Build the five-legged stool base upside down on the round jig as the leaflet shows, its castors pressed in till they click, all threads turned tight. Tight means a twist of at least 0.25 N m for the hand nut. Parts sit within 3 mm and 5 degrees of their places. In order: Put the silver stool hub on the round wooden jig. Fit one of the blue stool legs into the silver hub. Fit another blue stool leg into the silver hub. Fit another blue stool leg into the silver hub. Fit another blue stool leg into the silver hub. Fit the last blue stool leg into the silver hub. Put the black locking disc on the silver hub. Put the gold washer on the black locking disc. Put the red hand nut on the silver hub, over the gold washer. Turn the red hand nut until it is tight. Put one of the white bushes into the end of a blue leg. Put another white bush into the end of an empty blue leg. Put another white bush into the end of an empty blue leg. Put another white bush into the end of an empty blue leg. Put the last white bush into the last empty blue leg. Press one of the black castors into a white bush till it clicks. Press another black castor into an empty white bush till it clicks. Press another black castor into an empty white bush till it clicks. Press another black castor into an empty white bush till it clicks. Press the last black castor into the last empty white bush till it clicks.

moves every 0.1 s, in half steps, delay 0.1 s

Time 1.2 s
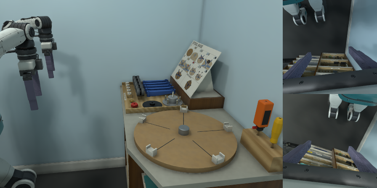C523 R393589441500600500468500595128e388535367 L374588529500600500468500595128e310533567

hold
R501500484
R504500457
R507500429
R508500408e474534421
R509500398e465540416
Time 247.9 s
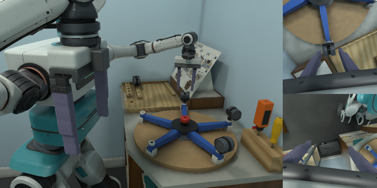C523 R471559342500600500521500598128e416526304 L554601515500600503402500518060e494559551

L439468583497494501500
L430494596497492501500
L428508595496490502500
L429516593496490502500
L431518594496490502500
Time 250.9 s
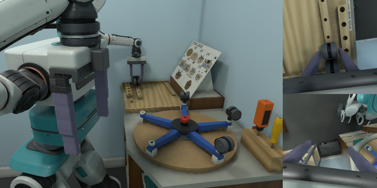C523 R471559342500600500521500598128e416526304 L488626605501600491401500487060e425546571

L500510500
hold
L500500500
hold
L500500500500500500460
L500500500500500500460
L500500500500500500460
hold
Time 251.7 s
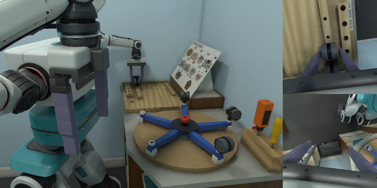C523 R471559342500600500522500598128e416526304 L488628605501600491401500487060e425546571

L500500500500500500460
L500500500500500500490
L500496500500500500490
L500468500500500500490
L501436498e492494498
L503408490500502500500e492492498
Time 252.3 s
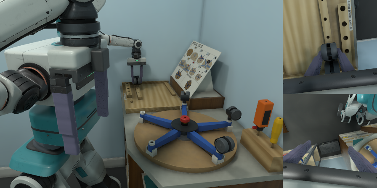C523 R471559342500600500522500598128e416526304 L488626605501600491401500487047e425545571

L508398477500508500500
L520422440499522502500
L531454405499538502500
L537478390497550501500
L534492388497554501500
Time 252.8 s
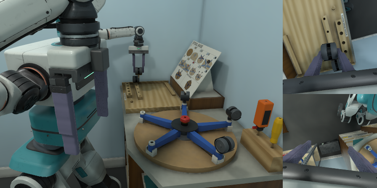C523 R471559342500600500522500598128e416526304 L493604592500600492400500503047e423543570

L527498391497556501500e522510506
L522500397497556501500
L519502402496556500500
L515504405497556501500
L511502407497556501500
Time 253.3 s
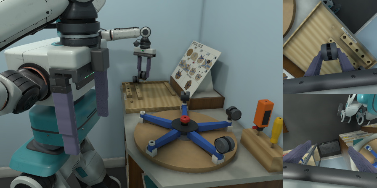C523 R471559342500600500521500598128e416526304 L500603563495600492416500554047e429544572

L508502408497556501500
L507502410497556501500
L505502411499556502500
L503500410499556502500
L500500408499556502500
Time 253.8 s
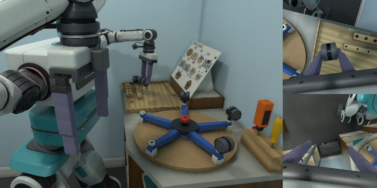C523 R471559342500600500522500598128e416526304 L502604538491599496456499590047e441546573

L496502406499554502500
L494502405499554502500
L493502399497556501500
L488504392499556502500
L484508387499552502500e615520451
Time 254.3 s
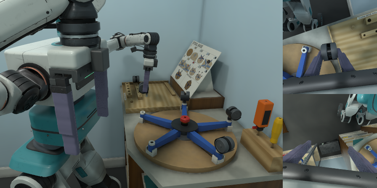C523 R471559342500600500521500598128e416526304 L500604508489599503514499599047e471553566

L482514391499546502500e611516439
L483522412497534501500e585514440
L485526441497520501500
L493518471497508501500
L498506492
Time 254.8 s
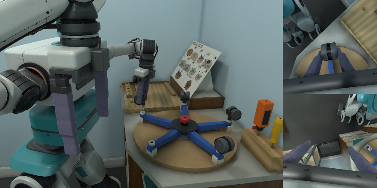C523 R471559342500600500522500598128e416526304 L496609486490599506545499589047e491557554

hold
L500498500500500500500
hold
L502500501
L501502503
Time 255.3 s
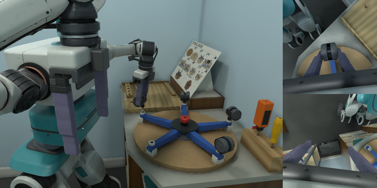C523 R471559342500600500521500598128e416526304 L496610484489599506546500589047e491557553

L500506504500502500500
L499508502
L500510500
L500512500
L499512502
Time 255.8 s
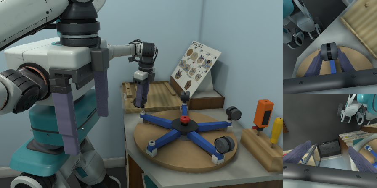C523 R471559342500600500522500598128e416526304 L496612485489599506547500588047e491558554

L499510502
L500510500
L500510500
L500510500
L500510500
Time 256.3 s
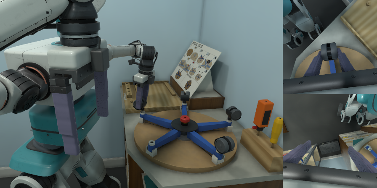C523 R471559342500600500522500598128e416526304 L496615485489599506547500588047e490559554

L500510500
L500510500
L500512500
L500516500
L500522500
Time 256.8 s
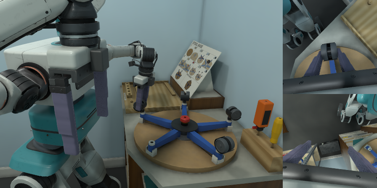C523 R470559342500600500521500598128e416526304 L496617485489599506547500588047e490559554

L499526502
L502500501
L500500500
hold
hold
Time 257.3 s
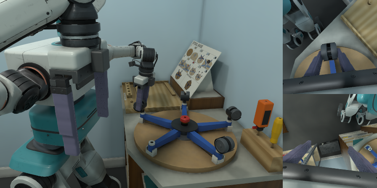C523 R471559342500600500522500598128e416526304 L496617485489599506547500588047e490560554

hold
hold
L499498502
L499496502
hold
hold
L500500500
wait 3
L500500500500500500513
hold
hold
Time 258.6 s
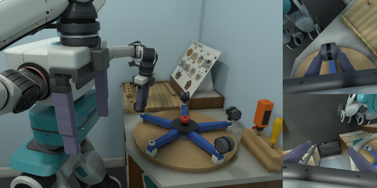C523 R471559342500600500521500598128e416526304 L496617485489599506547500588047e490560554

hold
L500486500
L499454502
L501424507500498500500
L504406521500494500500
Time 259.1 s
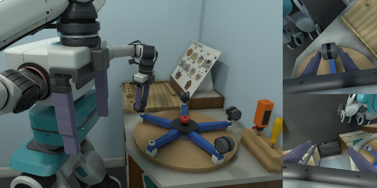C523 R471559342500600500522500598128e416526304 L496612485489599506547500588060e490558554

L508410546500486500500
L514442584499470497500
L517478611500458496500
L515500624500450496500
L515510624498446495500
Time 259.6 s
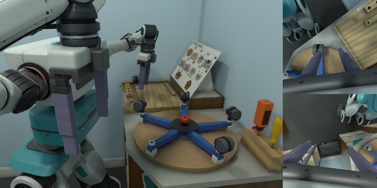C523 R471559342500600500521500598128e416526304 L499594502491600503527500596060e475551565

L511512619501444494500
L506514614504444493500e392486517
L506516611504444493500e404490507
L502514609502442492500e415492500
L499514607504442493500e429492496
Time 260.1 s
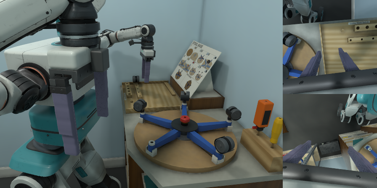C523 R471559342500600500522500598128e416526304 L502597535496600499475500597060e441547573

L496514604506444494500e441490494
L493514602506444494500e447492493
L489512604507442495500e458492492
L488512606507442495500e467494493
L485514607507444495500e472494493
